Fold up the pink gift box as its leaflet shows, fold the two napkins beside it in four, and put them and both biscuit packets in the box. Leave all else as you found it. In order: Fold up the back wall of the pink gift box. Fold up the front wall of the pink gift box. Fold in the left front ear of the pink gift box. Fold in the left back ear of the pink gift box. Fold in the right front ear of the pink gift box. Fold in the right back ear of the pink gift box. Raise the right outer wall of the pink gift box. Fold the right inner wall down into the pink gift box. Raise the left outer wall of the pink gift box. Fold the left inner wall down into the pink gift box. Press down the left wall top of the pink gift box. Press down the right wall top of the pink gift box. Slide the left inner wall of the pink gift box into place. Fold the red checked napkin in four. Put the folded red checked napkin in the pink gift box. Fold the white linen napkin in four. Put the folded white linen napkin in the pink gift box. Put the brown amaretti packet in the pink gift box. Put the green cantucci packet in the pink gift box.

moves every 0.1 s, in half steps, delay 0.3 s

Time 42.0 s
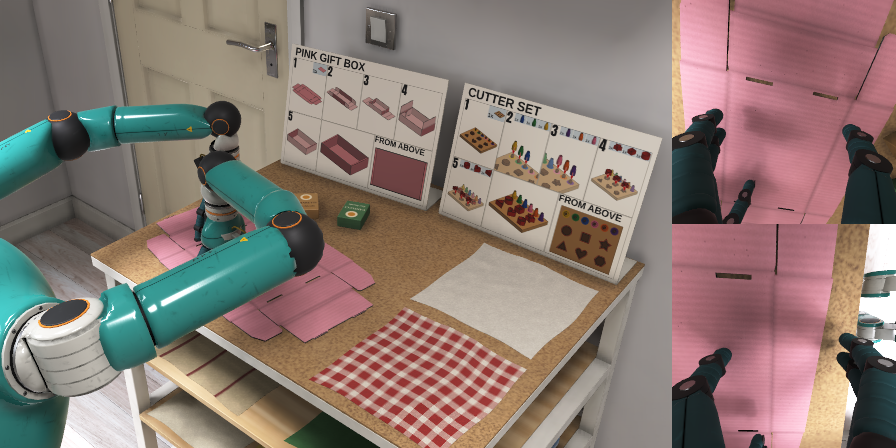C532 R449715547499600499432499427120t500431646i512568647m488569647e485652482 L445708588499600501564500577126t500575645i512426647m488426646e371656580

R529502533500506500500e485502519
R526502527t500498500i500502500m500502500e489502515
R521502522502504500500
R518508517
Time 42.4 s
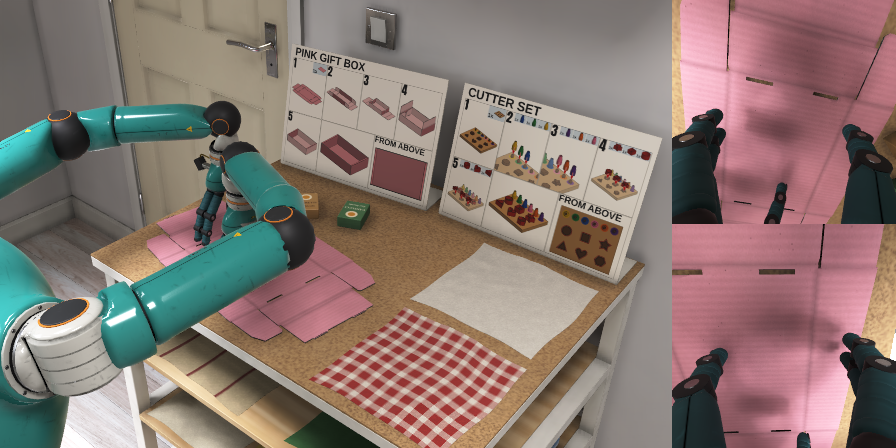C532 R457715557499600498428498431126t500427646i512572647m488572646e481653487 L445708588499600501564500577126t500575645i512426647m488426646e371656580

R515510513
R512514510
hold
hold
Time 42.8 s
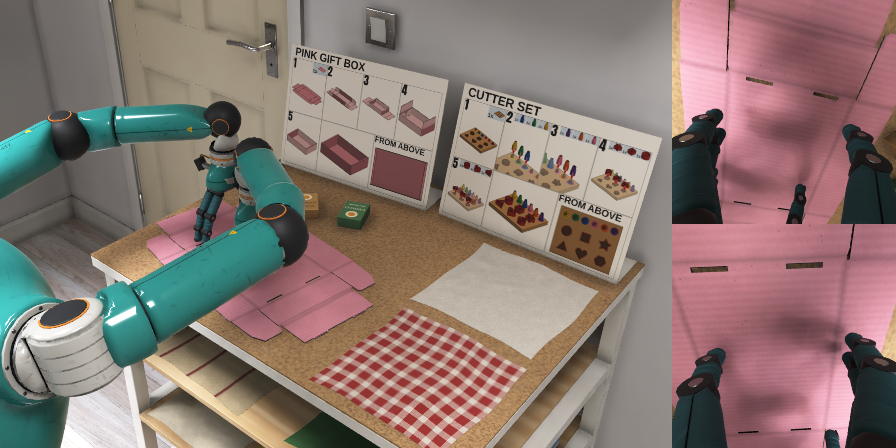C532 R461715562499600498426498433126t500425646i512574647m488574646e479654490 L445708588499600501564500577126t500575645i512426647m488426646e371656580

hold
hold
R500504500
R500510500
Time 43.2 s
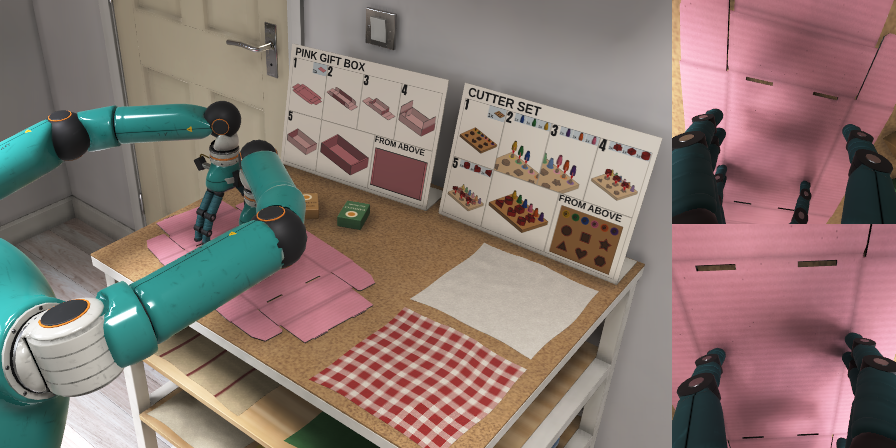C532 R463717563499600498426498433126t500425646i512574647m488574646e478656491 L445708588499600501564500577126t500575645i512426647m488426646e371656580

R500512500
R500514500498500500500
Rt500501500
R502510500
R502508500
